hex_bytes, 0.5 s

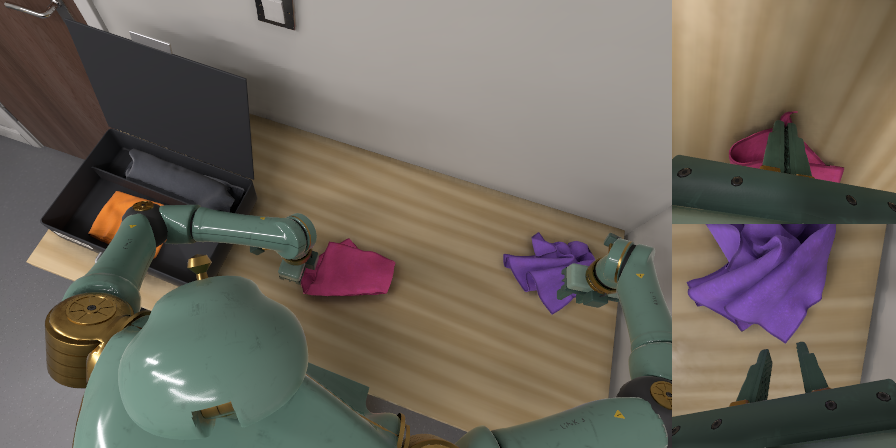R 533 950 265, 0 100 -1, 98 0 -20, 31. L -67 1021 345, 1 100 0, 29 -1 96, 3. Base. Camera 1838, 2 91 41, 100 -2 0

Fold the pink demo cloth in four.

7F67B97CE81D80281BB7E7C08117048017F9819FDE800800800
